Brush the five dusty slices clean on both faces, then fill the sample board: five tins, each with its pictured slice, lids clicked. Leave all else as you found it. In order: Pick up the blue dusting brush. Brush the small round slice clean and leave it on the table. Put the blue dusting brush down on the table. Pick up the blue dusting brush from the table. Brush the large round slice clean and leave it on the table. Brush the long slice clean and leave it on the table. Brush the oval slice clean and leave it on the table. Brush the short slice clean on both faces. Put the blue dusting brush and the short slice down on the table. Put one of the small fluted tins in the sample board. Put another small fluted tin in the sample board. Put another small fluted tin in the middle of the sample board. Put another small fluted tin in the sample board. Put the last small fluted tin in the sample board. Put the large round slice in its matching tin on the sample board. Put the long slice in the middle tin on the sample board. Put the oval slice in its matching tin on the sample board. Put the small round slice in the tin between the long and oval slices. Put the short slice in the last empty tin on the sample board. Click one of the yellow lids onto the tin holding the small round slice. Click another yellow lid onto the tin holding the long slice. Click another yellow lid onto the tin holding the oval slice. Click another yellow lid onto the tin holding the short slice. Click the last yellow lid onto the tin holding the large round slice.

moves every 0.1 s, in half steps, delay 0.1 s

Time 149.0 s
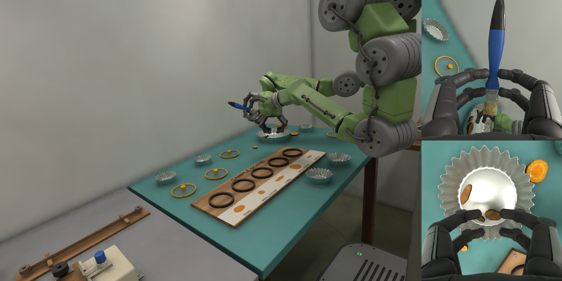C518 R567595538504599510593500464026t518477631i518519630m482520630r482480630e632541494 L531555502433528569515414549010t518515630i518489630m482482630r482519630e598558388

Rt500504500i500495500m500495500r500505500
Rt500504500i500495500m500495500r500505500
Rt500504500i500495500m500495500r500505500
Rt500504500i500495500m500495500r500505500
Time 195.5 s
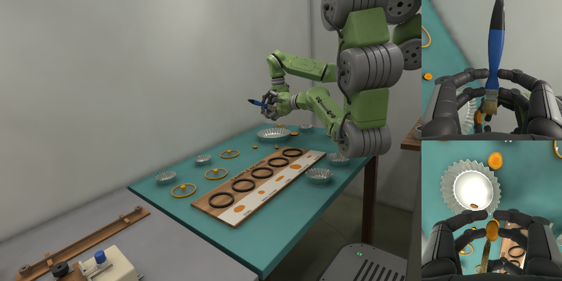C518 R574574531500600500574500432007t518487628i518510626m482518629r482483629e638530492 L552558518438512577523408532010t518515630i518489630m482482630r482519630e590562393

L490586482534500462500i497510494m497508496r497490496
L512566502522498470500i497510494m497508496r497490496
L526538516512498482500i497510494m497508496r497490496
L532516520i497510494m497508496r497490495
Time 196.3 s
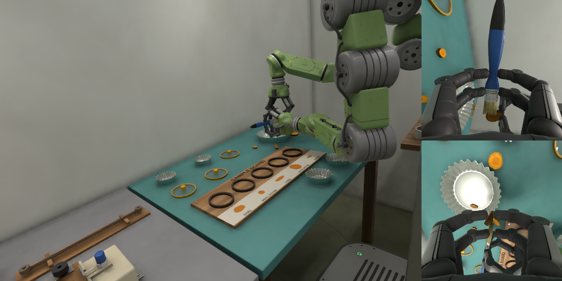C518 R574574531500600500574500432006t518488628i518510626m482511626r482490626e638530492 L555576518440506580500400507010t518515630i518489630m482482630r482519630e589563392

Rt500497503i500506504m500506504r500494504 L482492486i497510494m497508496r497490495
L478490480i497510494m497508497r497490496
Rr500494504 L486492486i497510494m497508497r497490496
L504498500502500500500i497510494m497508496r497491496
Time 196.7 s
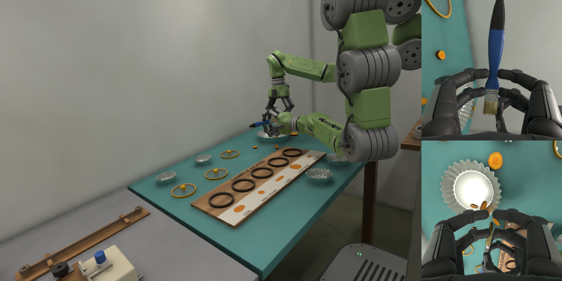C518 R574574531500600500574500432007t518488630i518511629m482512629r482489629e638530492 L553575517440506580500400507010t518515630i518489630m482482630r482519630e590562390

Ri500501501m500501501 L520504512i497510494m497508496r497490496
L526508518i497510494m497508496r497490496
Li497510494m497508497r497490496
L498498496i497510494m497508496r497490495
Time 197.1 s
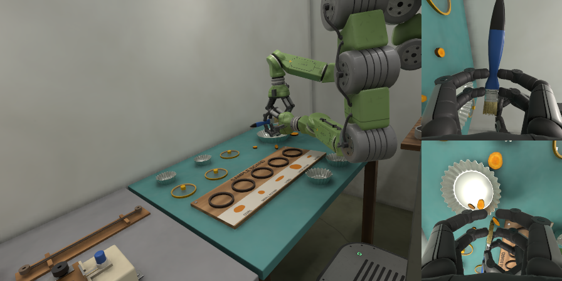C518 R574574531500600500574500432012t518486631i518514631m482514630r482486631e638530492 L555575518440505580500400506010t518515630i518489630m482482630r482519630e589563392

L484492486i497510494m497508496r497490495
L478490482i497510494m497508496r497490496
L486494486i497510494m497508496r497490496
L504500500i497510494m497508497r497490496
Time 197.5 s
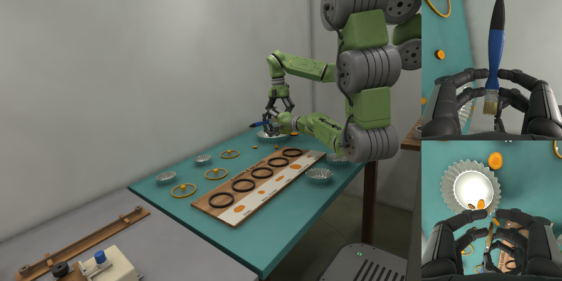C518 R574574531500600500574500432012t518486631i518514631m482514631r482486631e638530492 L553575517441506580500400507010t518515630i518489630m482482630r482519630e590562390

L520504512i497510494m497508497r497490496
L526506518i497510494m497508497r497490496
Li497510494m497508496r497490496
L498498496i497510494m497508496r497490496
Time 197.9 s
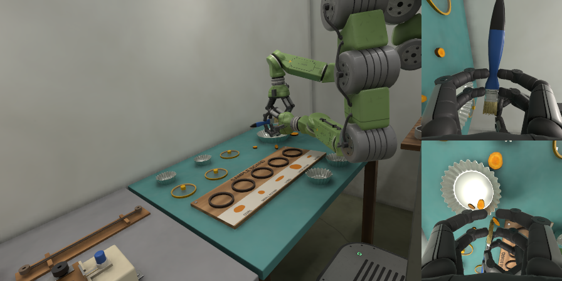C518 R574574531500600500574500432012t518486631i518514631m482514631r482486631e638530492 L555575518440505580500400506010t518515630i518489630m482482630r482519630e589563392

L484494486i497510494m497508496r497490496
L478492482i497510494m497508496r497490495
L486494486i497510494m497508496r497490495
L504500500i497510494m497508496r497490495
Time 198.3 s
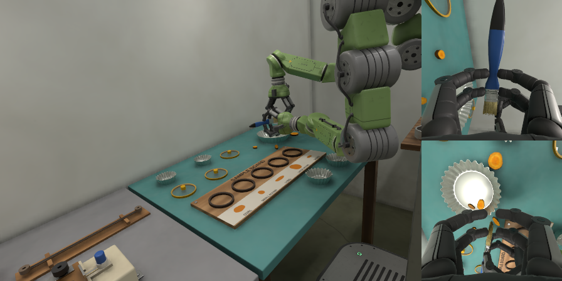C518 R574574531500600500574500432012t518486631i518514631m482514631r482486631e638530492 L553575517441506580500400507010t518515630i518489630m482482630r482519630e590562390

L520504512i497510494m497508497r497490496
L524506516i497510494m497508497r497490496
L516504510i497510494m497508497r497490496
L498498496i497510494m497508496r497490496
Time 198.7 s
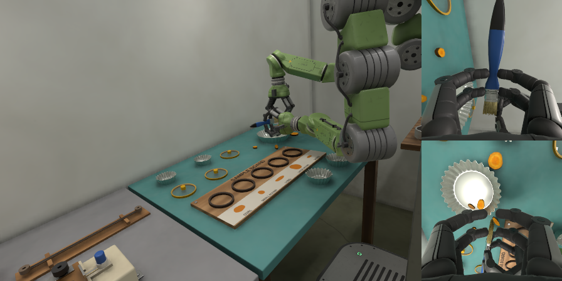C518 R574574531500600500574500432012t518486631i518514631m482514631r482486631e638530492 L555575518440505580500400506010t518515630i518489630m482482630r482519630e589563392

L484492486i497510494m497508496r497490496
L478490482i497510494m497508496r497490496
L482504484494500494500i497510494m497508496r497490495
L492532488484498482500t500495497i497510494m497508496r497490495
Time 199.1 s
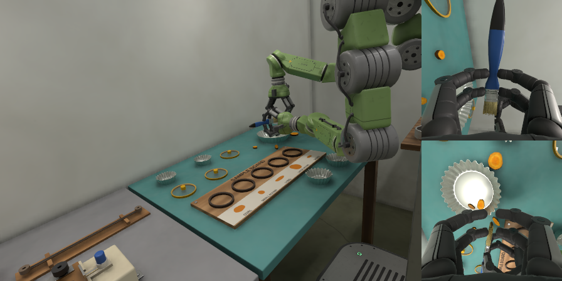C518 R574574531500600500574500432012t518486631i518514631m482514631r482486631e638530492 L553575517441506580500400507010t518515630i518489630m482482630r482519630e590562390

L502544492480498478500i497510494m497508496r497490495
L506530496486500486500i497510494m497508496r497490496
L504512498494500494500i497510494m497508496r497490496
Li497510494m497508496r497490496
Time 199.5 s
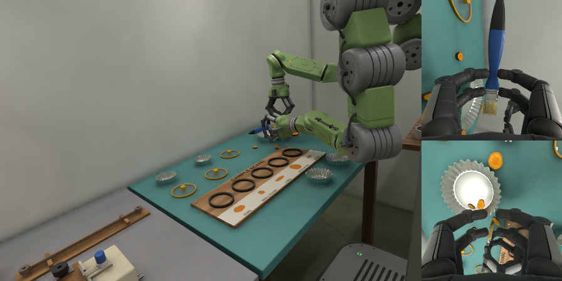C518 R574574531500600500574500432012t518486631i518514631m482514631r482486631e638530492 L552582515442521578488402517010t518515630i518489630m482482630r482519630e591562389

Li497510494m497508496r497490496
Li497510494m497508496r497490495
Li497510494m497508496r497490495
L486500488i497510494m497508496r497490495
L456498467i497510494m497508496r497490496
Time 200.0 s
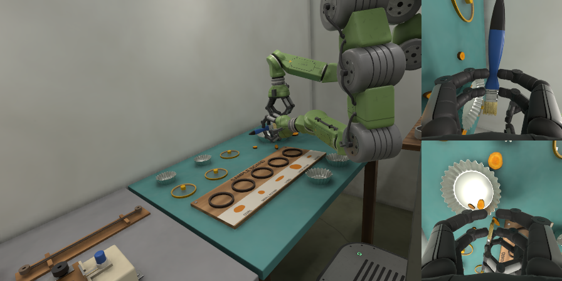C518 R574574531500600500574500432012t518486631i518514631m482514631r482486631e638530492 L552582515442522578487402518010t518515630i518489630m482482630r482519630e591562389

L441490453498500502500i497510494m497508496r497490496
L443472457494502510500i497510494m497508496r497490496
L454454469490502518500i497510494m497508497r497490496
L466438480486500524500i497510494m497508497r497490496
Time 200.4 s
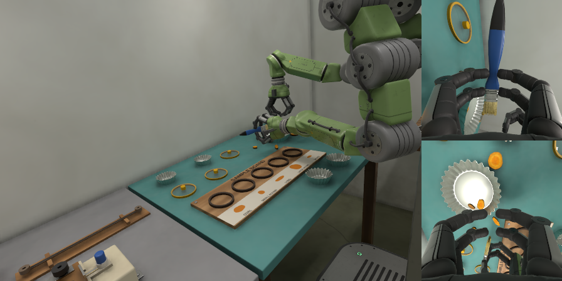C518 R574574531500600500574500432012t518486631i518514631m482514631r482486631e638530492 L541579507442522578491403521010t518515630i518489630m482482630r482519630e597560384

L474428486484500528500i497510494m497508496r497490495e512500502
L474426488482502530500i497510494m497508496r497490496
L474428488482502530500i497510494m497508496r497490496
R502496500500500502500 L474426488482502530500i497510494m497508496r497490496
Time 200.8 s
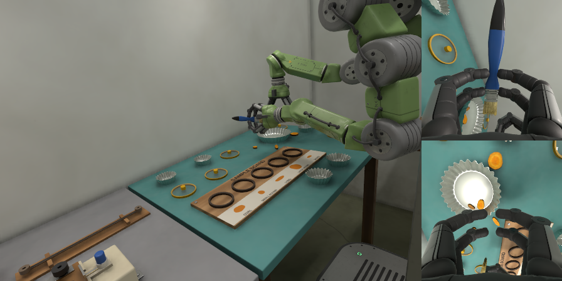C518 R574574531500600500574500432012t518486631i518514631m482514631r482486631e638530492 L534564504439520576510406533010t518515630i518489630m482482630r482519630e600559384

L480440488486502524500i497510494m497508496r497490496
L490466494494500514500i497510494m497508496r497490496
R502500498 Li497510494m497508496r497490495
Li497510494m497508496r497490495
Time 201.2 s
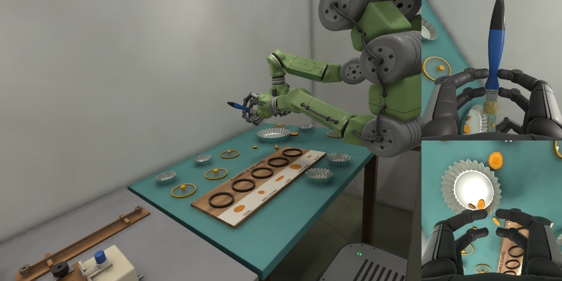C518 R574574531499600500574500432012t518486631i518514631m482514631r482486631e639530492 L531555502437517575523411540010t518515630i518489630m482482630r482519630e601558386

Li497510494m497508496r497490495
R494512504502506498500t500495500i500505500m500504500r500495500 Li497510494m497508496r497490496
R480538516504516494500t500491500i500509500m500509500r500491500 Li497510494m497508496r497491496
R468558526506526492500m500508500 Li497510494m497508496r497491496
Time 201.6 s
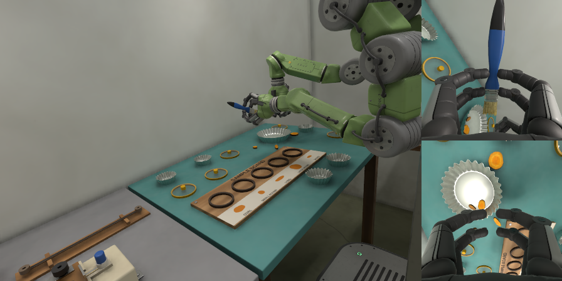C518 R573576531500600500572500430016t518484631i518516631m482516631r482484631e638530492 L531555502436517575523411540010t518515630i518489630m482482630r482519630e601558386

R462566530506530494500 Li497510494m497508496r497490496
R462566528506528494500 Li497510494m497508497r497490496
R466564528508528494500 Li497510494m497508497r497490496
R472550522506524496500 Li497510494m497508497r497490496
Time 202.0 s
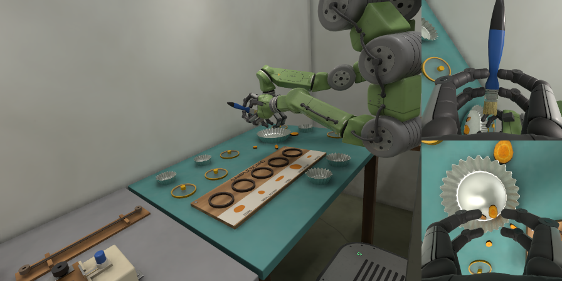C518 R565590538507600503556499417029t518477631i518523631m482523631r482478631e629535497 L531555502436517575523411540010t518515630i518489630m482482630r482519630e601558386

R486528512504514498500 Li497510494m497508496r497490496
R494510504 Li497510494m497508496r497490496
Li497510494m497508496r497490496
Li497510494m497508496r497490496
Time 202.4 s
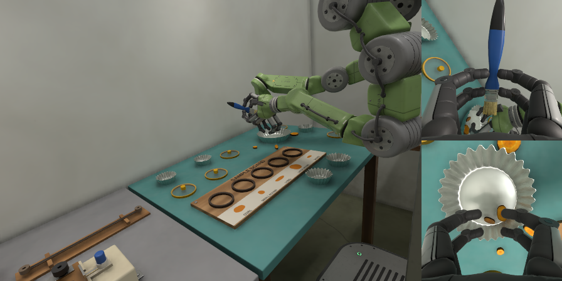C518 R562595540509599505549500413030t518477631i518523631m482523631r482477631e624536499 L531555502436517575523411540010t518515630i518489630m482482630r482519630e601558386

Li497510494m497508496r497490496
Li497510494m497508496r497490496
Rt500506500i500495500m500495500r500505500 Li497510494m497508496r497490496
Li497510494m497508496r497490495
Rt500505500i500495500m500495500r500505500 Li497510494m497508496r497490495
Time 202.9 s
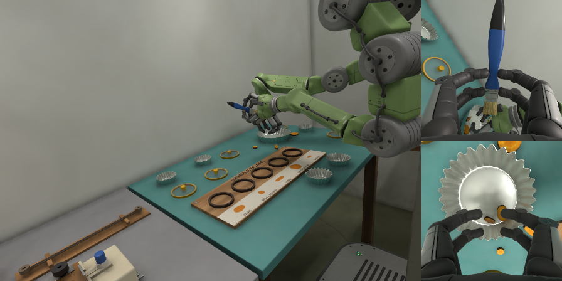C518 R562595540509599505549500413025t518480631i518521631m482521631r482479631e624536499 L531555502436517575523411540010t518515630i518489630m482482630r482519630e601558386

Rt500503500i500495500m500495500r500505500 Li497510494m497508496r497490496
Ri500495500m500495500r500505500 Li497510494m497508496r497490496
Rt500502500i500495500m500495500r500505500 Li497510494m497508496r497490496
Rt500503500i500495500m500495500r500505500 Li497510494m497508496r497490496
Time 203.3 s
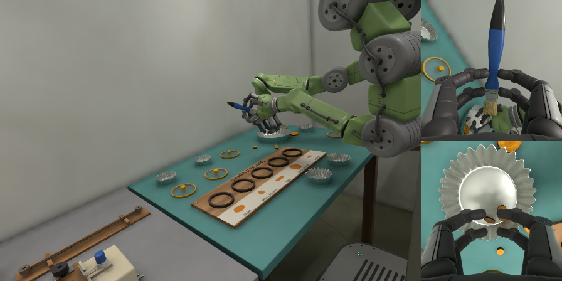C518 R562595540509599505549500413015t518484631i518515631m482515631r482485631e624536499 L531555502436517575523411540010t518515630i518489630m482482630r482519630e601558386

Rt500504500i500495500m500495500r500505500 Li497510494m497508497r497490496
Rt500504500i500495500m500495500r500505500 Li497510494m497508497r497490496
Rt500504500i500495500m500495500r500506500 Li497510494m497508496r497490495
Rt500504500i500495500m500495500r500506500 Li497510494m497508496r497490496
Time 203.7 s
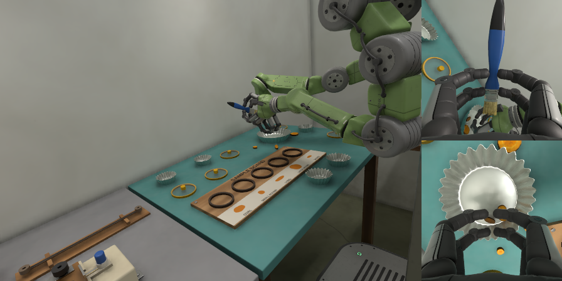C518 R562595540509599505549500413005t518488631i518509631m482509631r482491631e624536499 L531555502436517575523411540010t518515630i518489630m482482630r482519630e601558386

Rt500504500i500495500m500495500 Li497510494m497508496r497490496
R504500498500488500500t500504500 Li497510494m497508496r497490496
R508500494500460500500i500499500m500498499r500502499 Li497510494m497508496r497490496
R514498490500438500500t500502498i500496497m500495496r500506496 Li497510494m497508496r497490496
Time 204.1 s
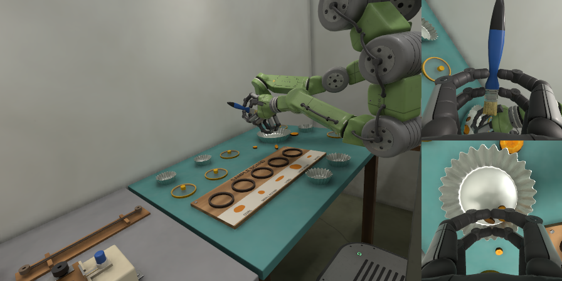C518 R562595540509599506554500416000t518492631i518506632m482507632r482494632e624536499 L531555502436517575523411540010t518515630i518489630m482482630r482519630e601558386

R516498488500428500500t500502498i500495497m500494497 Li497510494m497508496r497490496
R514498490500426500500e526498484 Li497510494m497508496r497490496e500502502
R514500490500428500500e526498486 Li497510494m497508496r497490495
R512510492500438500500e524502486 Li497510494m497508496r497490495e500500500
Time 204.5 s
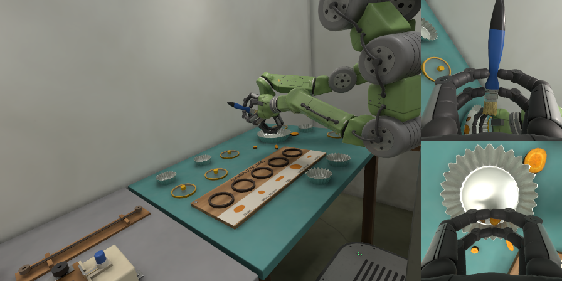C518 R565595538505599509589500454000t518493631i518505631m482506631r482494631e629537496 L531555502436517575523411540010t518515630i518489630m482482630r482519630e601558386

R508532494500456502500m500496497r500505497 Li497510494m497508496r497490496
R506544496500476500500r500504497 Li497510494m497508496r497490496
R504536498500490500500 Li497510494m497508496r497490496
R502522498 Li497510494m497508496r497490496
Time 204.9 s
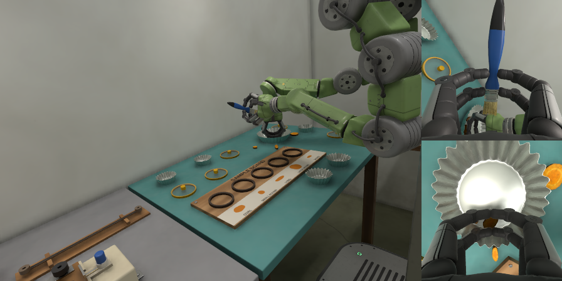C518 R566602537502599510598500480000t518493631i518505631m482506631r482494631e633539494 L531555502436517575523411540010t518515630i518489630m482482630r482519630e601558386

Rt500501499i500497498 Li497510494m497508497r497490496
R502502508m500497498r500503498 Li497510494m497508497r497490496
R506502524 Li497510494m497508496r497490496
R506500538 Li497510494m497508496r497490496
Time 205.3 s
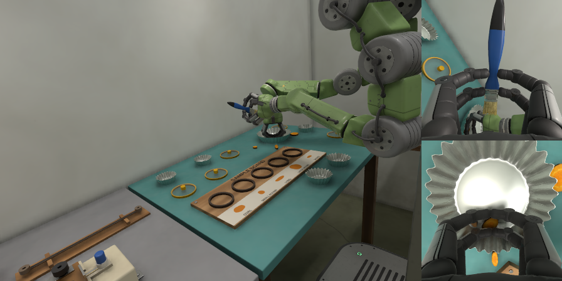C518 R566603538502599510598500481000t518492631i518505631m482506630r482494630e633540494 L531555502436517575523411540010t518515630i518489630m482482630r482519630e601558386

R507500542 L502498500i497510494m497508496r497490496
R506500536r500503499 Li497510494m497508496r497490496
Rm500498499 Li497510494m497508496r497490496
R502500504r500502499 Li497510494m497508496r497490496
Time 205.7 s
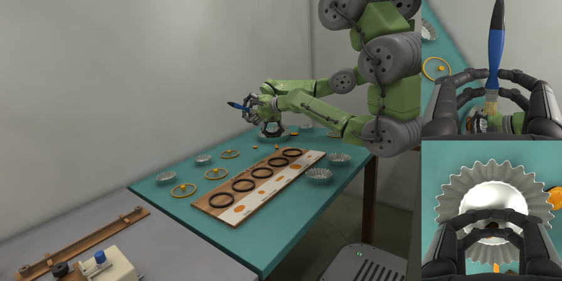C518 R567603546502600510598500481000t518492631i518505631m482506630r482494630e631539498 L531555502436517575523411540010t518515630i518489630m482482630r482519630e601558386

Li497510494m497508496r497490495
Li497510494m497508496r497490495
R502486498t500500499i500499498m500500499r500500499 Li497510494m497508496r497490496
R502456498t500493500i500508500m500508500r500492500 Li497510494m497508496r497490496
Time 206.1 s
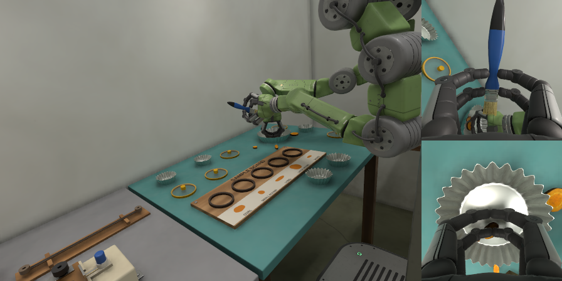C518 R567603546502599510598500481000t518492631i518505631m482506630r482494630e631539498 L531555502436517575523411540010t518515630i518489630m482482630r482519630e601558386

R502438500500508502500t500485501i500518501m500518501r500482501 Li497510494m497508496r497490496
R504448502500528502500t500483502i500520501m500520501r500480501 Li497510494m497508496r497490496
R506474502498548500500m500514500r500486500 Li497510494m497508496r497490496
R508496502496562500500t500495500m500506500 Li497510494m497508497r497490496
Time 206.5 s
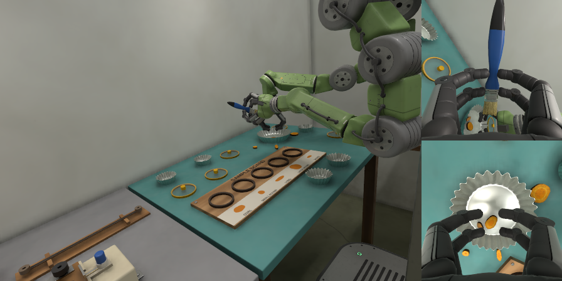C518 R568593546502600510595501468029t518477632i518521631m482523631r482477631e631536498 L531555502436517575523411540010t518515630i518489630m482482630r482519630e601558386

R508508504496566502500t500499499r500498500 Li497510494m497508497r497490496
R508510504496566502500 Li497510494m497508496r497490495
R508508502496554502500t500501499r500501500 Li497510494m497508496r497490496
R506504500498532502500m500499500 Li497510494m497508496r497490496
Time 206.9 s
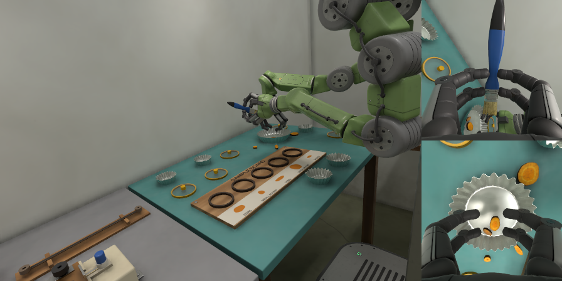C518 R569595547505600505570500429036t518474631i518526631m482526631r482473631e630537500 L531555502436517575523411540010t518515630i518489630m482482630r482519630e601558386

R504502498500514500500i500499500 Li497510494m497508496r497490496
Rr500501500 Li497510494m497508496r497490496
R500498500m500499500 Li497510494m497508496r497490496
Li497510494m497508496r497490496
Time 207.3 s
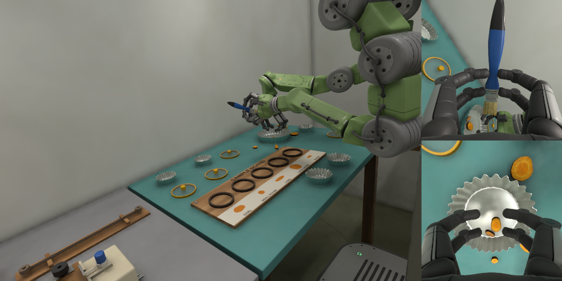C518 R570596547505600504562500422034t518475631i518525631m482526631r482474631e630537500 L531555502436517575523411540010t518515630i518489630m482482630r482519630e601558386

Li497510494m497508496r497490495
Li497510494m497508496r497490495
Li497510494m497508496r497490496
R502498498 Li497510494m497508496r497490496
Li497510494m497508496r497490496
Li497510494m497508496r497490496
R500498498 Li497510494m497508497r497490496
Li497510494m497508497r497490496
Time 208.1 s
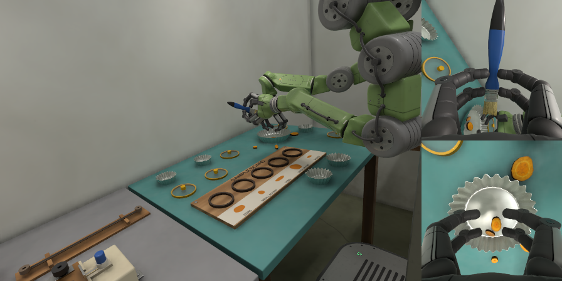C518 R570595547505600504563500422034t518475631i518525631m482525631r482475630e630537500 L531555502436517575523411540010t518515630i518489630m482482630r482519630e601558386

Rt500502500i500497500m500498500r500502500 Li497510494m497508496r497490496
Rt500505500i500495500m500495500r500505500 Li497510494m497508496r497490496
Ri500495500m500495500 Li497510494m497508496r497490496
Ri500495500m500495500r500505500 Li497510494m497508496r497490496
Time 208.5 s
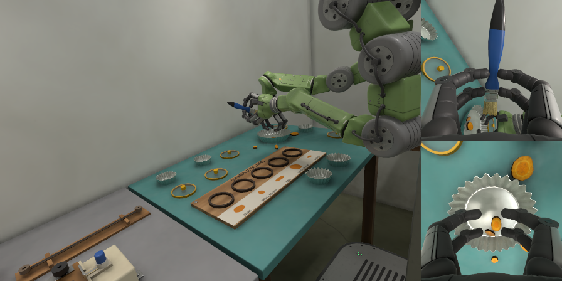C518 R569595547505600504563500422028t518478631i518522631m482522631r482477630e630537500 L531555502436517575523411540010t518515630i518489630m482482630r482519630e601558386

Rt500502500i500495500m500495500r500505500 Li497510494m497508496r497490496
Rt500502500i500495500m500495500r500505500 Li497510494m497508496r497490496
Rt500503500i500494500m500495500r500505500 Li497510494m497508496r497490495
Rt500504500i500494500m500495500r500505500 Li497510494m497508496r497490495
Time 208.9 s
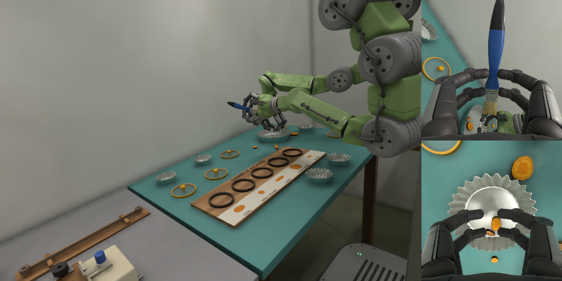C518 R569595547505600504563500422019t518481631i518516631m482517631r482483630e630537500 L531555502436517575523411540010t518515630i518489630m482482630r482519630e601558386

Rt500504500i500494500m500495500r500505500 Li497510494m497508496r497490496
Rt500504500i500494500m500495500r500505500 Li497510494m497508496r497490496
Rt500504500i500494500m500495500r500505500 Li497510494m497508496r497490496
Rt500504500i500494500m500495500r500505500 Li497510494m497508496r497490496
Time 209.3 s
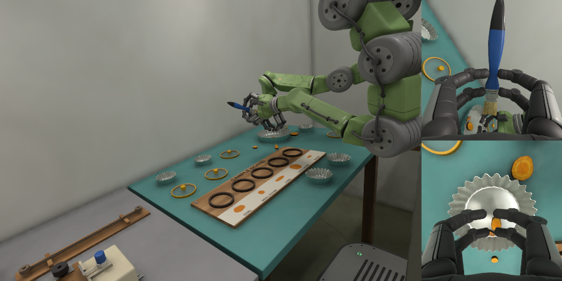C518 R569595547505600504563500422008t518486631i518509631m482511631r482489631e630537500 L531555502436517575523411540010t518515630i518489630m482482630r482519630e601558386

Rt500504500m500495500r500505500 Li497510494m497508497r497490496
Rt500505500m500495500r500505500 Li497510494m497508497r497490496
R502498498500498500500t500505500 Li497510494m497508496r497490495
R500498488502486500500t500505499i500499499 Li497510494m497508496r497490496
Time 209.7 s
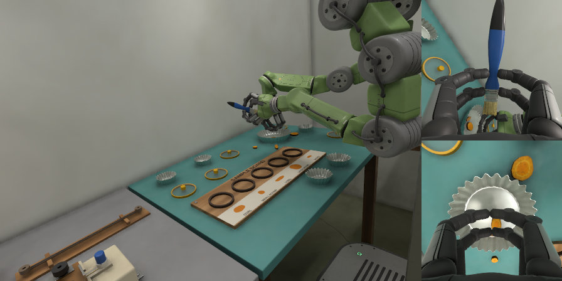C518 R569595547505600504563500422000t518491631i518505631m482506631r482493631e630537500 L531555502436517575523411540010t518515630i518489630m482482630r482519630e601558386

R498498478502470498500t500501499i500498498m500497498r500503498 Li497510494m497508496r497490496
R498500470502462498500t500502498i500495497m500495497r500505497 Li497510494m497508496r497490496
R498500470504462498500 Li497510494m497508496r497490496
R500520476504468498500 Li497510494m497508496r497490496
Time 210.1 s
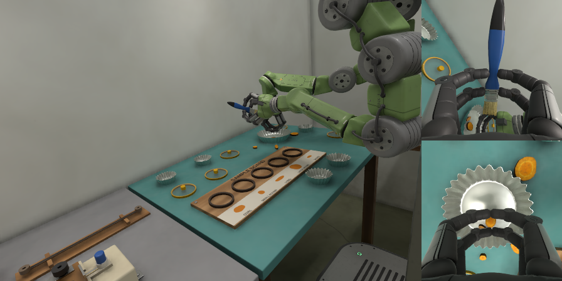C518 R569595543505600507578501437000t518492631i518505631m482506631r482494631e631537498 L531555502436517575523411540010t518515630i518489630m482482630r482519630e601558386

R500538484502478498500i500496498 Li497510494m497508496r497490496
R500542490500488498500 Li497510494m497508496r497490495
R500530496 Li497510494m497508496r497490495
R502516500 Li497510494m497508496r497490496
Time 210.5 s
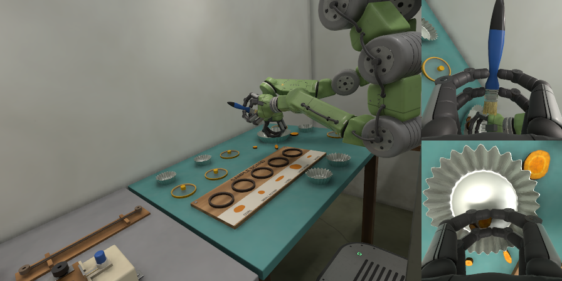C518 R568602540505599509586500449000t518492631i518504631m482506631r482494631e632540495 L531555502436517575523411540010t518515630i518489630m482482630r482519630e601558386

Ri500497498 Li497510494m497508496r497490496
R504500510t500501499r500504498 Li497510494m497508496r497490496
R504500520m500496498r500503498 Li497510494m497508496r497490496
R504500518 Li497510494m497508497r497490496
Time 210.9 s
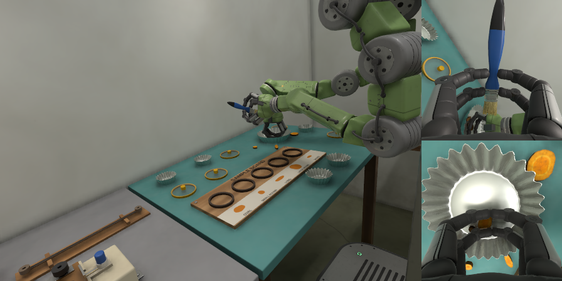C518 R569603541505599509586500449000t518492631i518504631m482506631r482494631e632541496 L531555502436517575523411540010t518515630i518489630m482482630r482519630e601558386

Li497510494m497508497r497490496
Rm500497497 Li497510494m497508496r497490495
Li497510494m497508496r497490496
Rm500497498r500503498 Li497510494m497508496r497490496
R502482500t500500499i500500499m500499499r500500499 Li497510494m497508496r497490496
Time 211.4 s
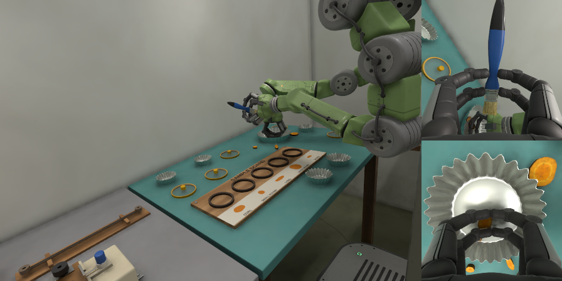C518 R569603543505599509586500449000t518492631i518504631m482506630r482494630e631540497 L531555502436517575523411540010t518515630i518489630m482482630r482519630e601558386

R500454500t500493501i500509500m500508500r500492500 Li497510494m497508496r497490496
R500440502500506502500t500485501i500518500m500518500r500482500 Li497510494m497508496r497490496
R502452504498514502500t500484500i500520500m500520500r500481500 Li497510494m497508496r497490495
R502474508498524502500m500514500 Li497510494m497508496r497490495
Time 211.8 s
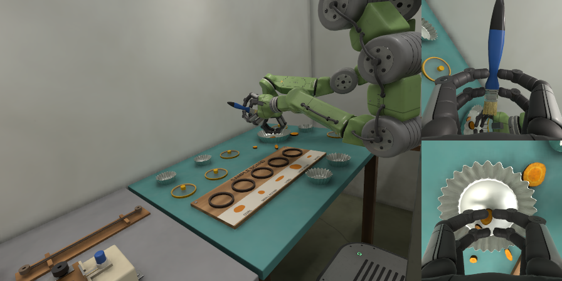C518 R569596543505600509585501447011t518485631i518512630m482513630r482487630e631538497 L531555502436517575523411540010t518515630i518489630m482482630r482519630e601558386

R502496512496532502500i500507500r500494500 Li497510494m497508496r497490496
R502508512496534502500t500499500m500502500 Li497510494m497508496r497490496
R502510512496532502500 Li497510494m497508496r497490496
R502508508498526502500m500499500 Li497510494m497508496r497490496
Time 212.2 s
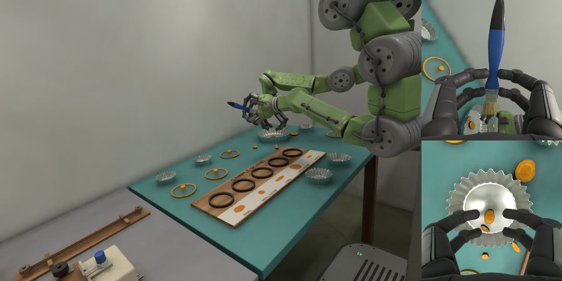C518 R569594545505600505572500431035t518474630i518525630m482526630r482474630e630537499 L531555502436517575523411540010t518515630i518489630m482482630r482519630e601558386

R502504504500516502500 Li497510494m497508497r497490496
Rt500501500r500501500 Li497510494m497508497r497490496
Li497510494m497508496r497490495
R502500498500500500500 Li497510494m497508496r497490496
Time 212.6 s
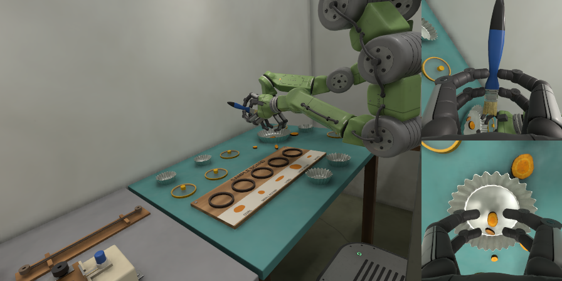C518 R569595547504600504563500422035t518474631i518525630m482526630r482474630e630538500 L531555502436517575523411540010t518515630i518489630m482482630r482519630e601558386

Li497510494m497508496r497490496
Li497510494m497508496r497490496
R502514500 Li497510494m497508496r497490496
R504542500 Li497510494m497508496r497490496
R504554500500500498500 Li497510494m497508496r497490495
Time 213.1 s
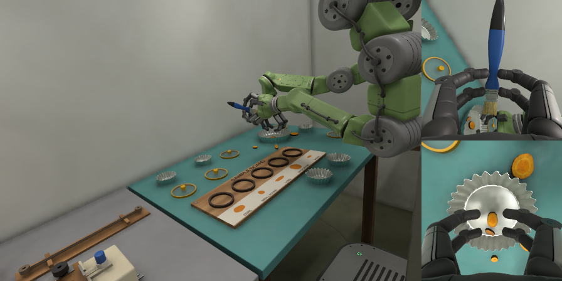C518 R569596547504600504563500422034t518475631i518525630m482525630r482475630e630538500 L531555502436517575523411540010t518515630i518489630m482482630r482519630e601558386

R502542500 Li497510494m497508496r497490495
R502524500 Li497510494m497508496r497490496
Li497510494m497508496r497490496
Li497510494m497508496r497490496
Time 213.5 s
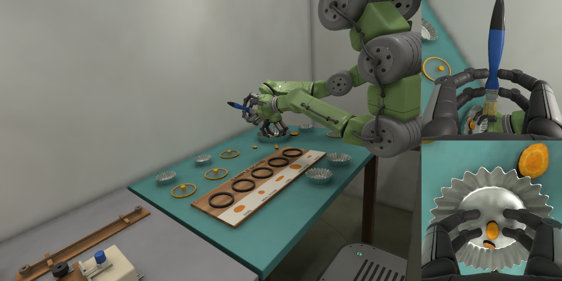C518 R569605547505600504563499422034t518475631i518525630m482525630r482475630e629541500 L531555502436517575523411540010t518515630i518489630m482482630r482519630e601558386

R502500498 Li497510494m497508496r497490496
Li497510494m497508497r497490496
Rm500500501 Li497510494m497508496r497490495
Rt500502500i500497500m500498501r500502501 Li497510494m497508496r497490495
Rt500508500i500492500m500492501r500508501 Li497510494m497508496r497490496
R502502500t500503500i500497500m500497500r500503500 Li497510494m497508496r497490496
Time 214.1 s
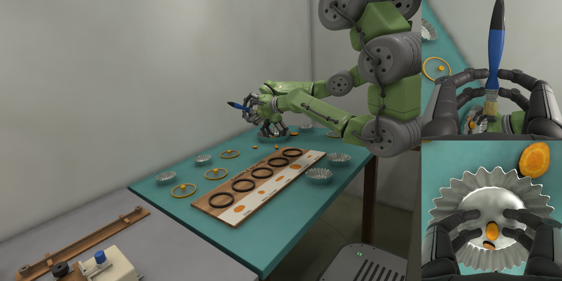C518 R569605547505600504563500422033t518476631i518525630m482525630r482475630e630541500 L531555502436517575523411540010t518515630i518489630m482482630r482519630e601558386

Rt500502499i500497499m500496499r500504499 Li497510494m497508496r497490496
R502500500t500503498i500493497m500493497r500506497 Li497510494m497508496r497490496
Rt500506497i500490496m500490496r500509496 Li497510494m497508497r497490496
Li497510494m497508497r497490496
